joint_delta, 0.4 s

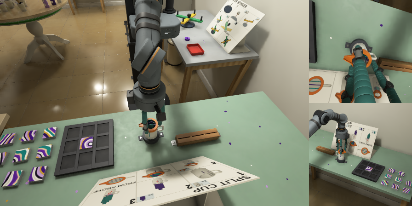R joints 5 4 57 61 -20 72 96, 694 -90 913, 0 0 -100, -82 57 0, 59. Torso joints 786. Camera 1018 -137 1427, -63 12 -76, 19 98 0

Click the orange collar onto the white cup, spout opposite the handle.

R501499498498499504499489
